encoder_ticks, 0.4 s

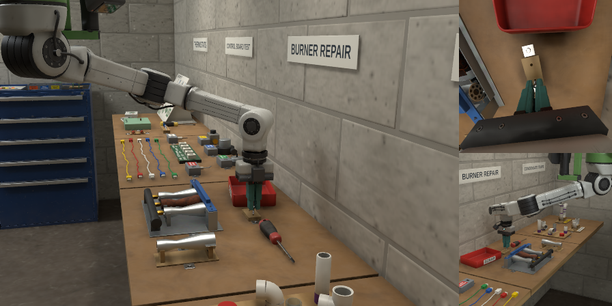R joints -47 75 101 78 -77 -77 58, 850 33 44, 0 0 -100, 100 -3 0, 8. Torso joints 474. Base. Camera 476 -1125 481, 25 94 -23, 97 -25 1
1517,2901,3194,2932,1167,1176,2708,8,474,0,0,2048

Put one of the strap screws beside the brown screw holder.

1516,2895,3196,2929,1173,1180,2709,0,474,0,0,2048
